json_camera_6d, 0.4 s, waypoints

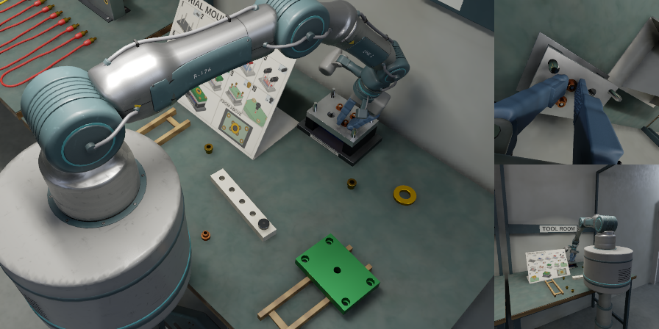R 256 -119 1451, -26 46 85, -82 -56 5, 16. Base. Camera 1156, 0 -62 -79
{"arm": {"position": [0.256, -0.119, 1.451], "rotation": [-0.503, 0.685, -0.528, -0.824, -0.565, 0.051], "gripper": 0.016}, "base": [0.000, 0.000, 0.000]}

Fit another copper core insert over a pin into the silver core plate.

{"arm": {"position": [0.257, -0.126, 1.442], "rotation": [-0.502, 0.688, -0.525, -0.825, -0.563, 0.051], "gripper": 0.017}, "base": [0.000, 0.000, 0.000]}
